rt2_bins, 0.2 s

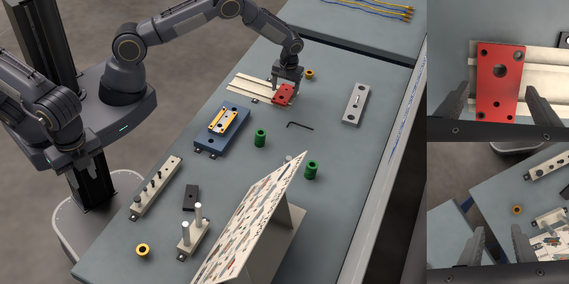R 459 -196 349, 0 0 -100, 2 100 0, 35. L 338 683 38, 0 0 -100, -94 -35 0, 76. Base. Camera 1139 -385 1165, -51 44 -74, 66 75 0

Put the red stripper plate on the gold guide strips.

0 128 128 128 128 128 128 173 128 129 120 127 128 128 172 128 128 128
